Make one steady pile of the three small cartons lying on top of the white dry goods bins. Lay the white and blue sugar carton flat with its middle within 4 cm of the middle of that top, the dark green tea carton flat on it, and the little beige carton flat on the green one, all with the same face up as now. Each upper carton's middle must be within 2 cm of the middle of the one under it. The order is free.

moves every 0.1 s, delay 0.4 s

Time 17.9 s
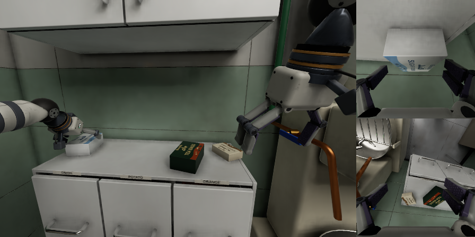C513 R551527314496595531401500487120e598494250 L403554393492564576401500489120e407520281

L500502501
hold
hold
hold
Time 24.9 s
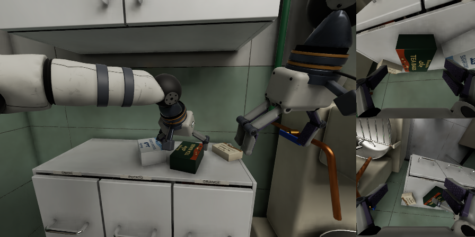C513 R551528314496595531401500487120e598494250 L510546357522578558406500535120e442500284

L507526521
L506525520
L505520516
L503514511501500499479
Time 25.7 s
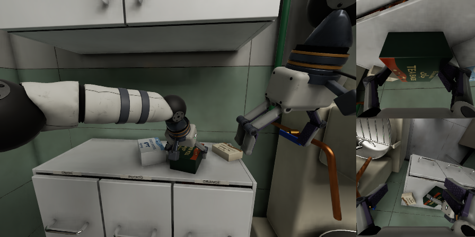C513 R551528314496595531401500487120e598494250 L513558367522578558407500536101e448507289

L500503501500500500494
hold
L500501501
L499491502
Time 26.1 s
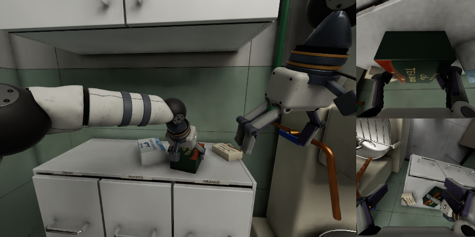C513 R551528314496595531401500487120e598494250 L513559368523578559407500536088e449509290

L497479502500499500500
L492465503501493500500e504490494
L487460502501486500500e510488493
L481465504501482500500
L475473507501481500500
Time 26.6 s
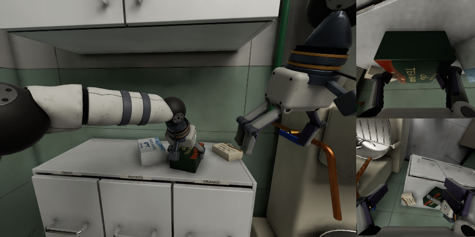C513 R551528314496595531401500487120e598494250 L513557368522578558407500536088e449508290

L471484508500481500500
L469490509500481500500
L467494509501481500500
L466498509501481500500
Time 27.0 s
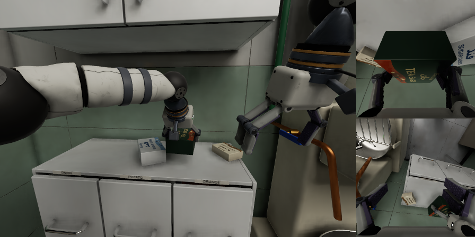C513 R551527314496595531401500487120e598494250 L506543369510578562401500516088e452504287

L464501509500481500500
L464504510500483501500
L468506509500488501500
L475506506e488505505
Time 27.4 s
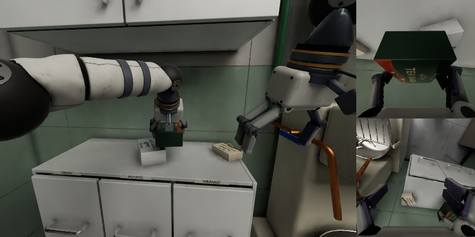C513 R551527314496595531401500487120e598494250 L493539373494578563401500489088e454502285

L485503503500498500500e489503502
hold
hold
hold
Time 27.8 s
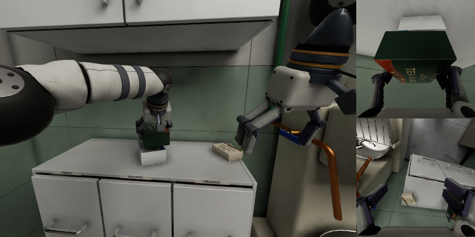C513 R551527314496595531401500487120e598494250 L480541377480578559405500469088e454504287

hold
hold
L500503498
L500507498
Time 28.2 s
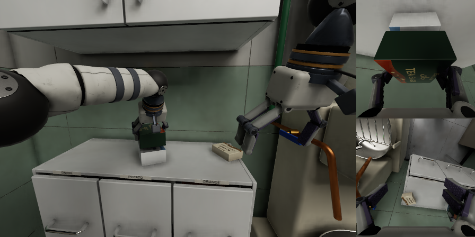C513 R551527314496595531401500487120e598494250 L477542378480578559405500468088e452505288

L501508498
L501507498500500500532
L501505498
L500503499
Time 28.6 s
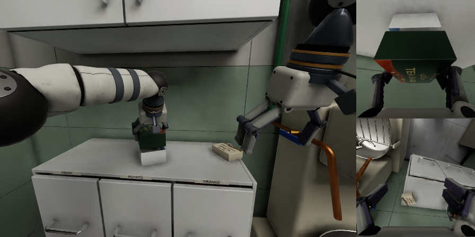C513 R551527314496595531401500487120e598494250 L477543377480578559405500468088e451505287

L500501499
hold
hold
hold
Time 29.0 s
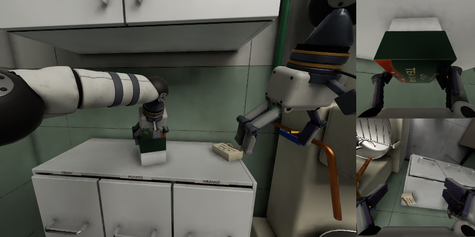C513 R551527314496595531401500487120e598494250 L477546377480578560405500468088e450505287

hold
hold
R501507512503498501500 L502490492
R502515526507496502500 L504479484
R504521540511494503500 L502470476
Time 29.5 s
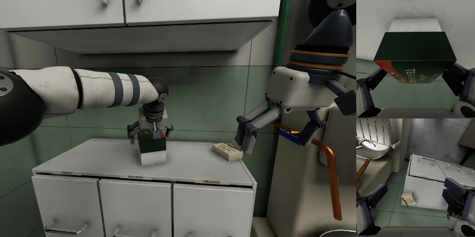C513 R551528314496595531401500487120e598494250 L477546377480578559405500468120e450505288

R505521549515492504500e512521513 L495467473500500500500
R505519553517491505500e512523514 L476475477
R505515553518491505500e512524512 L459487485
R504514555518491505500 L449496489
